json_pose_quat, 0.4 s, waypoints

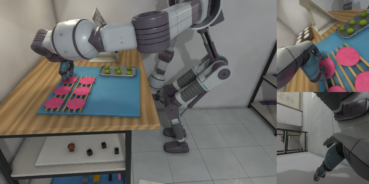R 6 -358 232, -80 -60 1, -47 62 -62, 119, tips 21 -14 152, 30 130 154, 6 130 155. L 718 404 838, 0 0 -100, -4 100 0, 15, tips 24 -33 133, 26 -83 135, 8 -54 93. Base. Camera 333 1229 1306, 2 -84 -54, -100 -5 3
{"right": {"position": [0.006, -0.358, 0.232], "rotation": [0.561, -0.010, -0.705, 0.434], "gripper": 0.119, "thumb": [0.021, -0.014, 0.152], "index": [0.030, 0.130, 0.154], "middle": [0.006, 0.130, 0.155]}, "left": {"position": [0.718, 0.404, 0.838], "rotation": [0.001, -0.021, 1.000, -0.001], "gripper": 0.015, "thumb": [0.024, -0.033, 0.133], "index": [0.026, -0.083, 0.135], "middle": [0.008, -0.054, 0.093]}, "base": [0.000, 0.000, 0.000]}

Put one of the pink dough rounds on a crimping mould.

{"right": {"rotation": [0.561, -0.010, -0.706, 0.433]}, "left": {"position": [0.718, 0.404, 0.833], "gripper": 0.014, "thumb": [0.024, -0.034, 0.134], "index": [0.026, -0.082, 0.136]}}
